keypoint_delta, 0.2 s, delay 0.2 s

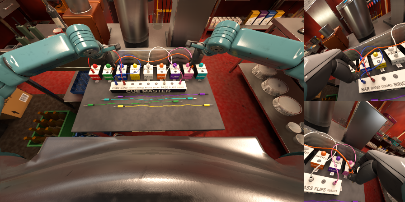R 209 376 431, -15 99 5, 34 0 94, 2, tips 15 34 124, 16 58 126, 7 44 65. L -200 377 416, 14 99 5, 36 0 -93, 2, tips 15 -35 124, 16 -60 125, 7 -44 65. Base. Head 0 62. Camera 612, 0 88 47, 100 0 0

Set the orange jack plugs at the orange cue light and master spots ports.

R486512531439480532438479523t501510498i502490497m500501498 L533512505562478529565478521t501491497i502509497m500499498 E500499
